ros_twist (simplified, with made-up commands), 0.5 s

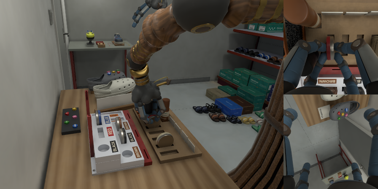R 591 -475 415, 37 -17 -91, 67 -63 39, 195, tips 0 -110 179, 109 0 179, 0 109 179, -109 0 179. L 572 -28 64, -27 -6 -96, -84 50 20, 24, tips 0 22 177, 22 -3 177, 3 -22 176, -20 3 176. Camera 646 774 531, -3 -91 -40, -100 2 3

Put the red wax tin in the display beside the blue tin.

right_twist: {linear: {x: 0.000, y: 0.000, z: 0.000}, angular: {x: 0.00, y: 0.00, z: 0.00}}
right_gripper: {position: 0.195}
right_thumb: {thumb_x: 0.000, thumb_y: 0.000, thumb_z: 0.000}
right_index: {index_x: 0.000, index_y: 0.000, index_z: 0.000}
right_middle: {middle_x: 0.000, middle_y: 0.000, middle_z: 0.000}
right_ring: {ring_x: 0.000, ring_y: 0.000, ring_z: 0.000}
left_twist: {linear: {x: 0.020, y: 0.013, z: 0.108}, angular: {x: -0.02, y: -0.06, z: -0.39}}
left_gripper: {position: 0.009}
left_thumb: {thumb_x: 0.000, thumb_y: 0.000, thumb_z: 0.000}
left_index: {index_x: 0.000, index_y: 0.005, index_z: -0.002}
left_middle: {middle_x: -0.002, middle_y: -0.002, middle_z: 0.001}
left_ring: {ring_x: -0.002, ring_y: -0.006, ring_z: 0.001}
